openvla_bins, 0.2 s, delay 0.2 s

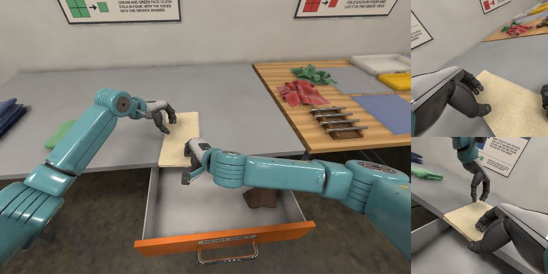R -53 78 572, -37 52 77, -18 -86 48, 36, tips 15 21 125, 21 72 125, 4 72 125. L -129 -40 637, 32 65 69, -26 76 -60, 36, tips 15 -22 124, 21 -72 125, 4 -73 125. Base. Head -6 46. Camera 1306, 0 -70 -72

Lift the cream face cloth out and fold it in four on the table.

130 130 128 142 123 126 95 128 128 128 128 128 128 128 128 128 125 147 111 146 128 122 97 128 128 128 128 128 128 128 128 128 128 128 128 128 128
